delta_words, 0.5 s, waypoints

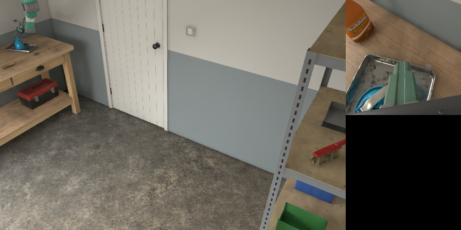R -1675 1266 3253, -73 64 -24, -31 0 95, 0. Base. Camera 1607, 0 57 82, 100 -1 0

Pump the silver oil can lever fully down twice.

R right 8 down 1 near 9 tipaway 0 B500500500
